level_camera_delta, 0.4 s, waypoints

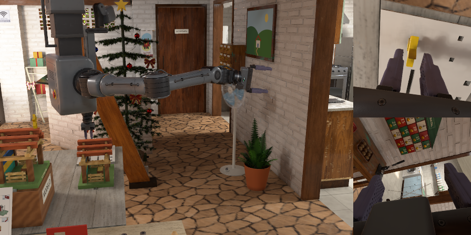R 405 241 1605, 100 10 -3, 9 -99 -11, 94. L -656 796 2509, 0 100 1, 99 0 16, 28. Base. Camera 1692, 0 25 97, 100 1 0

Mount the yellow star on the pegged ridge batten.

R500500500 L500537500499500500500 B500500500
